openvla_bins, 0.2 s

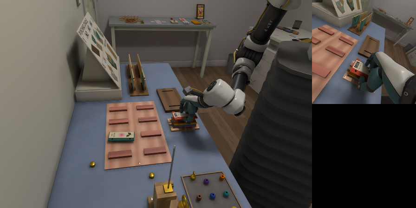R 112 57 821, -32 81 50, -19 -57 80, 23, tips 17 21 107, 17 74 108, 6 43 72, -10 41 64, -21 39 58. Base. Camera 1310, 5 -82 -57

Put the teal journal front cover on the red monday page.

128 130 130 128 128 128 60 128 128 128 128 128 128 128 128 128 128 128 128 128 128 128 128 128 128
